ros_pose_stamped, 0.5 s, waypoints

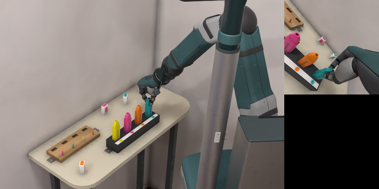R 494 260 102, 11 -13 -99, 73 69 -1, 0, tips 16 37 125, 16 59 125, 6 45 62. Base. Camera -905 455 1083, 82 -10 -56, -10 -99 3
pose: {position: {x: 0.4941, y: 0.2604, z: 0.1019}, orientation: {x: 0.394, y: 0.915, z: -0.039, w: 0.076}}
gripper: {position: 0.0000}
thumb: {thumb_x: 0.0162, thumb_y: 0.0371, thumb_z: 0.1245}
index: {index_x: 0.0157, index_y: 0.0586, index_z: 0.1254}
middle: {middle_x: 0.0062, middle_y: 0.0455, middle_z: 0.0624}
base: {forward: 0.0000, left: 0.0000, turn_left: 0.000}

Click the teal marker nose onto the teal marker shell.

pose: {position: {x: 0.4938, y: 0.2597, z: 0.0912}, orientation: {x: 0.394, y: 0.915, z: -0.039, w: 0.077}}
gripper: {position: 0.0004}
thumb: {thumb_x: 0.0184, thumb_y: 0.0575, thumb_z: 0.1165}
index: {index_x: 0.0193, index_y: 0.0383, index_z: 0.1168}
middle: {middle_x: 0.0061, middle_y: 0.0455, middle_z: 0.0623}
base: {forward: 0.0001, left: 0.0000, turn_left: 0.000}
